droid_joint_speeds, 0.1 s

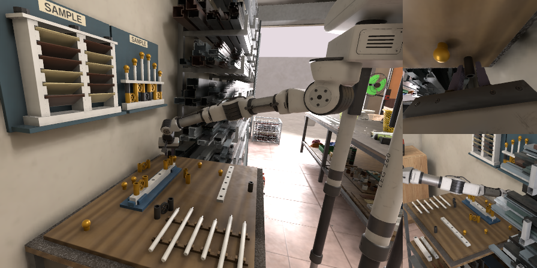R joints 38 80 -111 36 66 -60 82, 917 -358 42, 19 -51 -84, 93 36 -1, 27. Torso joints 646. Base. Camera 448 700 447, 24 -94 -24, -96 -26 4

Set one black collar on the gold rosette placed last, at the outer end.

[0.01, 0.01, 0.00, 0.02, -0.01, 0.00, 0.01, 1.00, 0.000, 0.000, 0.000, 0.00]
